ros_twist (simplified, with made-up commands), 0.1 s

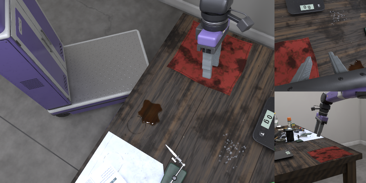R 435 -590 1004, 3 -37 -93, -71 -67 24, 49. Camera 169 -872 1618, 5 39 -92, 97 -24 -5

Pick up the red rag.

twist: {linear: {x: 0.121, y: 0.018, z: -0.075}, angular: {x: 0.04, y: -0.41, z: -1.19}}
gripper: {position: 0.049}
